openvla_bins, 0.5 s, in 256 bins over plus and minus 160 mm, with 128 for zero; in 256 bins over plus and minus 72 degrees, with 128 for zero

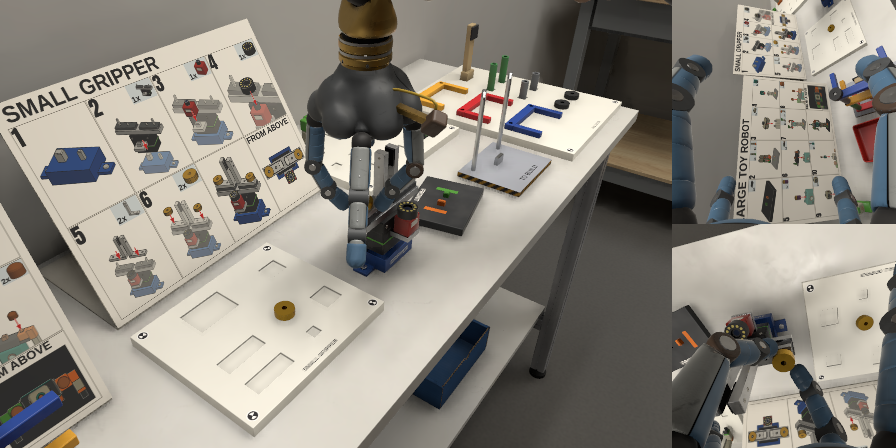R 34 -35 757, 1 82 58, -100 -4 8, 28, tips 0 -24 179, 139 0 164, 0 24 179, -140 0 163. L -339 74 250, 10 -9 99, 96 26 -7, 195, tips 0 110 179, 110 0 179, 0 -110 179, -110 0 179. Camera 1387, -1 -81 -58

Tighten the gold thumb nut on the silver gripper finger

128 128 128 128 141 138 7 128 131 127 122 128 133 128 123 126 133 128 132 128 128 128 128 128 128 255 128 128 128 128 128 128 128 128 128 128 128 128
